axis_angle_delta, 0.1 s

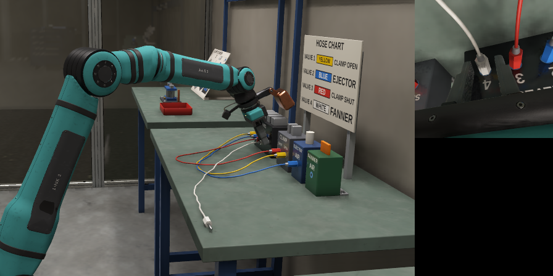R 666 644 59, 40 14 -91, -31 95 0, 32. Camera 681 -1098 463, -12 97 -23, 99 12 3

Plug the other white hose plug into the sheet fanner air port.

position: -0.1 0.0 0.1; rotation: 0.73 -0.69 0.02 0.2
